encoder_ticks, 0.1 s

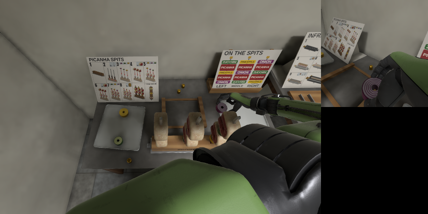R joints -47 74 79 35 91, 317 -469 191, 14 49 -86, 99 0 16, 48, tips 15 16 124, 23 77 125, 6 80 125, -11 43 56. Torso joints 816. Base. Camera 112 -28 834, 46 -20 -87, -40 -92 0
1509,2888,2946,2446,3080,48,15,16,124,23,77,125,6,80,125,-11,43,56,816,0,0,2048

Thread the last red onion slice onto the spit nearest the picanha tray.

1509,2887,2945,2448,3078,33,15,24,123,23,74,125,6,74,125,-11,43,56,816,-38,2,1981
